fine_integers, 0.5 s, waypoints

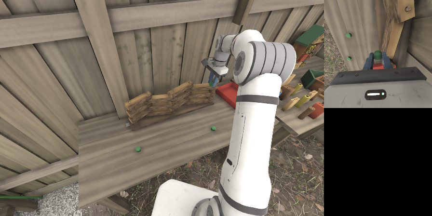R 695 67 220, 0 0 -100, 80 61 0, 25. Base. Head 16 48. Camera 0 172 713, 64 18 -74, 27 -96 0
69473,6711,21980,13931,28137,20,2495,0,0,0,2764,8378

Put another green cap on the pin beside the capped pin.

69175,17916,24027,13933,28157,66,1300,7,0,0,2742,8380
